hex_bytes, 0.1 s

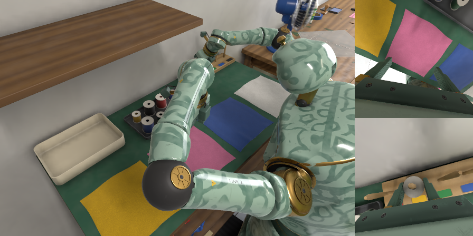R 104 618 1040, -34 84 42, 77 -1 64, 47. L 45 531 494, 0 100 0, 53 0 85, 110. Base. Camera 1480, 0 69 72, 100 0 0

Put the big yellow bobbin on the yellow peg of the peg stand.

7FD8007FD80080080071B800800800800800800000800800800
